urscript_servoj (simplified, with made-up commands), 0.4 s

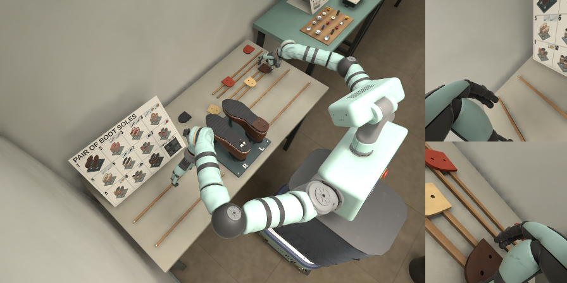R joints 65 63 -50 67 81 -58 36, 686 -389 31, 0 0 -100, 100 0 0, 73, tips 13 -4 105, 18 82 105, 4 82 106. L joints 122 88 -106 106 124 -126 173, 509 421 215, 3 0 -100, 0 -100 0, 67, tips 13 0 105, 17 -79 105, 4 -79 106. Torso joints 158. Base. Camera 178 613 1158, 32 -35 -88, -74 -67 -1
right: servoj([1.1327, 1.0925, -0.8644, 1.1694, 1.4181, -1.0049, 0.6232])
right: rq_move(23)
right: set_thumb([0.013, -0.004, 0.105])
right: set_index([0.018, 0.082, 0.105])
right: set_middle([0.004, 0.082, 0.106])
left: servoj([2.1288, 1.5286, -1.8502, 1.8500, 2.1704, -2.2047, 3.0116])
left: rq_move(43)
left: set_thumb([0.013, 0.000, 0.105])
left: set_index([0.017, -0.079, 0.105])
left: set_middle([0.004, -0.079, 0.106])
set_torso([0.158])
set_base([0.000, 0.000, 0.0000])

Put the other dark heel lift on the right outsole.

right: servoj([1.1163, 1.0698, -0.8681, 1.1468, 1.3968, -0.9744, 0.6102])
right: rq_move(22)
right: set_index([0.018, 0.083, 0.106])
left: rq_move(44)
left: set_index([0.017, -0.080, 0.105])
set_base([0.000, 0.000, 0.0001])
